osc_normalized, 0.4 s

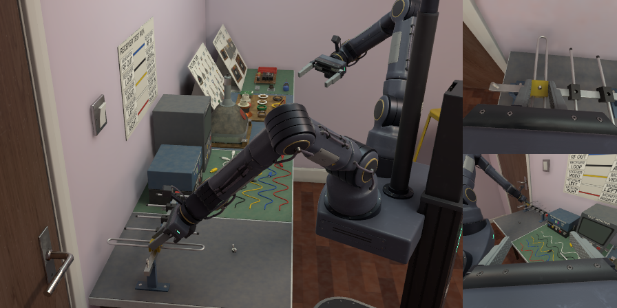R 384 -280 358, 24 93 -28, 97 -23 7, 110. L 464 538 114, 64 31 -71, 43 -90 0, 31. Base. Camera -322 1420 958, 47 -76 -45, -85 -53 1

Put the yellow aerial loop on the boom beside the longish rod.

[-0.002, -0.004, 0.000, 0.000, 0.000, 0.000, -1.00, 0.001, -0.002, -0.061, 0.000, 0.000, 0.000, 0.98, 0.000, 0.000, 0.000]
